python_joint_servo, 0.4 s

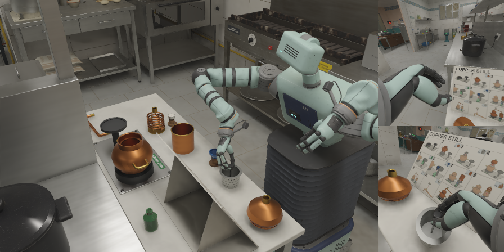R joints 99 59 -79 123 -145 55 -95, 514 9 90, -13 49 -86, 97 26 1, 12, tips 13 24 105, 18 49 106, 3 48 105. L joints 126 116 -66 123 120 -85 116, 499 314 380, 37 -53 -76, -82 -58 0, 27, tips 12 -20 104, 17 -59 105, 3 -60 105. Torso joints 94. Base. Camera 1125 823 927, -40 -74 -54, -87 49 -3
right.servo_j([1.723, 1.034, -1.387, 2.154, -2.539, 0.956, -1.666])
right.gripper.move(0.012)
right.move_thumb(0.013, 0.024, 0.105)
right.move_index(0.018, 0.049, 0.106)
right.move_middle(0.003, 0.048, 0.105)
left.servo_j([2.206, 2.019, -1.154, 2.154, 2.090, -1.480, 2.032])
left.gripper.move(0.027)
left.move_thumb(0.012, -0.020, 0.104)
left.move_index(0.017, -0.059, 0.105)
left.move_middle(0.003, -0.060, 0.105)
torso.move(0.094)
base.move(0.000, 0.000, 0.000)

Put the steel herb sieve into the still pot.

right.servo_j([1.804, 1.082, -1.353, 2.156, -2.418, 0.993, -1.707])
right.gripper.move(0.000)
right.move_thumb(0.014, 0.035, 0.102)
right.move_index(0.017, 0.041, 0.104)
right.move_middle(0.003, 0.045, 0.104)
left.move_thumb(0.012, -0.019, 0.104)
left.move_middle(0.003, -0.059, 0.104)
